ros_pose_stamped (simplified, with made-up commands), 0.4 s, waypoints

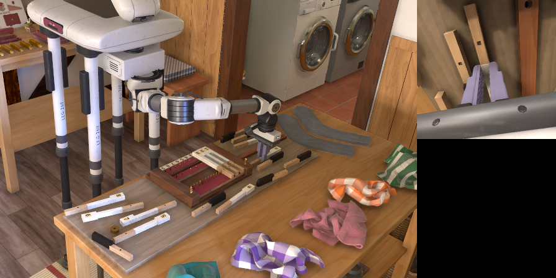R 665 233 35, 0 0 -100, -100 -1 0, 11. Base. Camera 1625 -1131 1043, -58 64 -50, 71 70 7
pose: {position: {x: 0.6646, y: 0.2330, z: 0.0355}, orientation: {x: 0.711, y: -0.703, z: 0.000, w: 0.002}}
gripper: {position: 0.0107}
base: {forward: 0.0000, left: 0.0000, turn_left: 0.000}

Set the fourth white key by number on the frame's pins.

pose: {position: {x: 0.6623, y: 0.2207, z: 0.1159}, orientation: {x: 0.740, y: -0.672, z: 0.000, w: 0.000}}
gripper: {position: 0.0074}
base: {forward: 0.0000, left: 0.0001, turn_left: 0.000}
